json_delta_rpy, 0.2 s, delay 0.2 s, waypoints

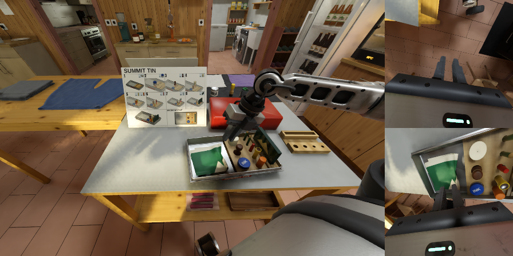R 347 -281 134, 9 28 -95, -27 -92 -30, 16. L 320 340 187, 0 0 -100, -92 39 0, 18. Base. Head -24 43. Camera 116 -34 472, 67 -30 -68, -41 -91 0

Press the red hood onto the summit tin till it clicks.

{"right": {"position": {"x": -0.1, "y": 0.0, "z": -0.3}, "rotation": {"roll": 0.0, "pitch": 0.1, "yaw": 0.0}}, "left": {"rotation": {"roll": -0.2, "pitch": -0.6, "yaw": 0.0}}, "base": {"forward": 0.0, "left": 0.0, "turn_left": 1.2}}
